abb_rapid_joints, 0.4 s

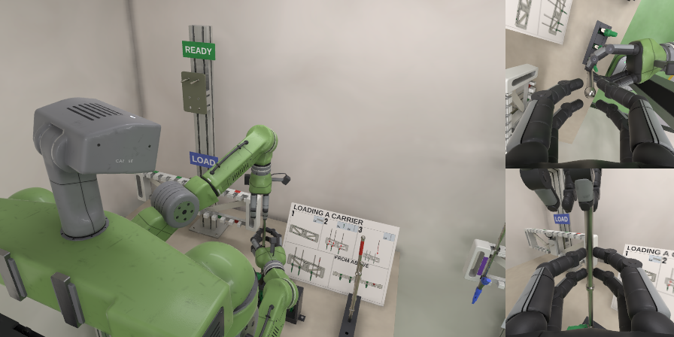R joints 3 -16 27 104 72 -49 51, 610 -85 321, 85 53 1, 53 -85 1, 5, tips 18 -10 146, 18 11 147, -18 11 146, -18 -11 146. L joints -27 63 46 7 67 -157 114, 608 -66 409, 0 0 -100, -94 -34 0, 19, tips 19 17 147, 18 -17 147, -18 -18 146, -18 17 146. Torso joints 820. Base. Camera -274 -407 1056, 82 34 -46, 39 -92 2
T_ROB_R: MoveAbsJ [3.4,-15.7,26.9,103.7,72.5,-48.8,50.7], vmax, fine, tool0;
T_ROB_R: g_MoveTo 5.2;
T_ROB_R: Set_thumb [18.0,-10.4,146.2];
T_ROB_R: Set_index [18.4,10.8,146.6];
T_ROB_R: Set_middle [-18.4,10.6,146.2];
T_ROB_R: Set_ring [-18.4,-10.7,145.9];
T_ROB_L: MoveAbsJ [-26.7,63.2,46.4,6.7,67.2,-156.5,114.0], vmax, fine, tool0;
T_ROB_L: g_MoveTo 18.7;
T_ROB_L: Set_thumb [18.7,17.3,147.0];
T_ROB_L: Set_index [18.4,-17.4,146.6];
T_ROB_L: Set_middle [-18.4,-17.7,146.3];
T_ROB_L: Set_ring [-18.4,17.4,146.2];
Set_torso [819.7];
Set_base [0.0,0.0,0.0];

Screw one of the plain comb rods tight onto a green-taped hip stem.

T_ROB_R: MoveAbsJ [3.4,-15.7,26.7,103.6,72.6,-48.7,50.3], vmax, fine, tool0;
T_ROB_R: g_MoveTo 0.0;
T_ROB_R: Set_thumb [18.0,3.4,139.9];
T_ROB_R: Set_index [18.4,-9.9,137.1];
T_ROB_R: Set_middle [-18.4,-8.2,137.1];
T_ROB_R: Set_ring [-18.4,7.9,137.1];
T_ROB_L: MoveAbsJ [-27.9,62.1,49.8,3.4,65.5,-154.2,159.7], vmax, fine, tool0;
T_ROB_L: g_MoveTo 18.9;
T_ROB_L: Set_thumb [18.7,18.1,146.9];
T_ROB_L: Set_index [18.4,-18.0,146.7];
T_ROB_L: Set_middle [-18.4,-16.9,146.2];
T_ROB_L: Set_ring [-18.4,17.5,146.1];
Set_torso [821.7];
